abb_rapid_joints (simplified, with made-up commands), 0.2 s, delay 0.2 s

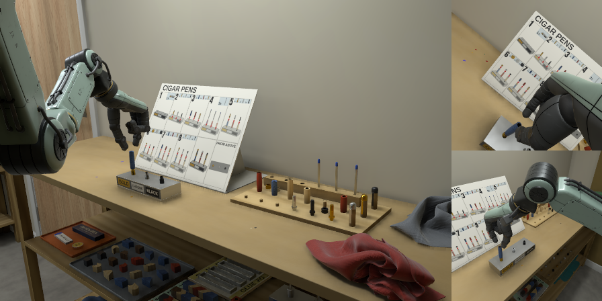R joints -64 15 102 -23 -83 33, 396 495 134, 4 3 -100, 89 45 5, 9, tips 20 36 148, 21 76 150, 8 53 88, -13 48 79. Torso joints 766. Camera 134 -702 414, 41 88 -26, 90 -43 -4
MoveAbsJ [-63.6,14.8,101.8,-22.6,-83.0,33.2], v10, fine, tool0;
g_MoveTo 9.3;
Set_thumb [19.7,36.2,148.2];
Set_index [20.7,76.2,149.9];
Set_middle [8.1,52.8,88.4];
Set_ring [-13.5,48.4,79.5];
Set_torso [766.4];

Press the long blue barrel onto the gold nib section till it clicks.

MoveAbsJ [-63.6,15.0,101.9,-22.6,-83.4,33.0], v10, fine, tool0;
g_MoveTo 5.3;
Set_thumb [19.7,40.2,148.2];
Set_index [21.7,72.2,149.9];
Set_middle [7.8,52.7,90.0];
Set_ring [-13.5,48.4,79.6];
